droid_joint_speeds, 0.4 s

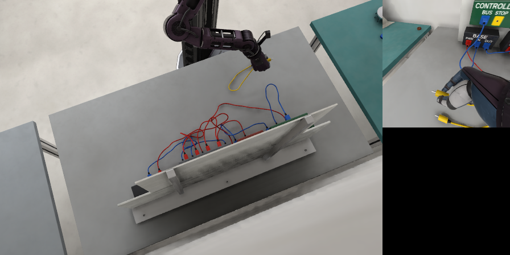R joints -28 64 -4 124 39 -44 95, 351 -253 959, 11 65 -75, 73 -57 -38, 3, tips 14 27 105, 14 48 105, 6 38 53, -9 36 47, -19 35 43. Torso joints 824. Base. Camera 398 -962 2058, -16 25 -95, 87 49 -2

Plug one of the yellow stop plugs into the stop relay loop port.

[0.02, -0.01, -0.01, 0.01, -0.02, -0.03, 0.01, 1.00, 0.000, 0.000, 0.000, 0.000, 0.000, 0.000, 0.000, 0.000, 0.000, 0.000, 0.000, 0.000, 0.000, 0.000, 0.000, 0.000, 0.000, 0.012, 0.046]
